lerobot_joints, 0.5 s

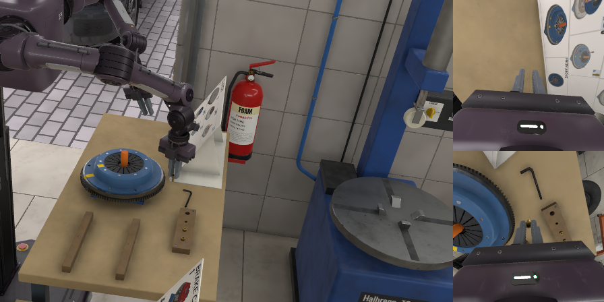R joints 96 10 -127 72 -57 15 -90, 546 -76 134, 0 0 -100, 90 -43 0, 11. L joints 83 77 -113 129 -52 -39 26, 395 291 150, 38 8 -92, 90 -27 35, 16. Torso joints 842. Base. Camera 644 -1544 1119, 3 86 -51, 99 5 15
{"right_j1.pos": 95.6, "right_j2.pos": 9.9, "right_j3.pos": -126.6, "right_j4.pos": 72.3, "right_j5.pos": -57.3, "right_j6.pos": 15.5, "right_j7.pos": -89.6, "right_grip.pos": 10, "left_j1.pos": 82.6, "left_j2.pos": 76.5, "left_j3.pos": -112.5, "left_j4.pos": 128.8, "left_j5.pos": -52.4, "left_j6.pos": -38.9, "left_j7.pos": 26.2, "left_grip.pos": 15, "t1.pos": 842.2, "forward.pos": 0.0, "left.pos": 0.0, "turn_left.pos": 0.0}

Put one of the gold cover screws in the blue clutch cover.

{"right_j1.pos": 98.5, "right_j2.pos": -1.8, "right_j3.pos": -128.1, "right_j4.pos": 78.6, "right_j5.pos": -53.9, "right_j6.pos": 15.6, "right_j7.pos": -126.7, "right_grip.pos": 0, "left_j1.pos": 82.7, "left_j2.pos": 76.6, "left_j3.pos": -111.9, "left_j4.pos": 129.2, "left_j5.pos": -53.3, "left_j6.pos": -38.8, "left_j7.pos": 26.8, "left_grip.pos": 15, "t1.pos": 838.7, "forward.pos": 0.0, "left.pos": 0.0, "turn_left.pos": 0.0}
